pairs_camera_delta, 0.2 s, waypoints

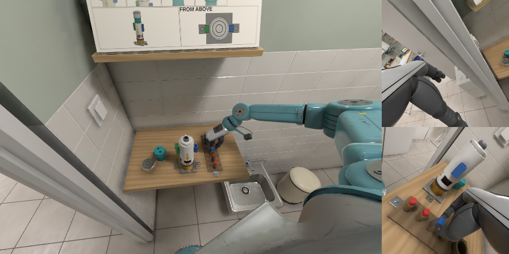R 101 98 674, 0 71 71, -100 7 -7, 5, tips 16 31 124, 16 59 126, 6 43 70. L -366 80 55, 0 70 71, 47 63 -62, 96, tips 15 12 123, 21 -106 124, 4 -106 125. Base. Head -28 45. Camera 604, 0 -70 -71

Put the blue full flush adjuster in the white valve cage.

R: position x=+1 y=-1 z=+0 rotation rx=+0.0 ry=+0.1 rz=-0.1 grip=-5 thumb thumb_x=+2 thumb_y=+14 thumb_z=-4 index index_x=+4 index_y=-19 index_z=-7 middle middle_x=+0 middle_y=+0 middle_z=-3 | L: position x=+0 y=-1 z=+1 | base forward=+0 left=+0 turn_left=+0.0 | head pan=+0.1 tilt=-0.1
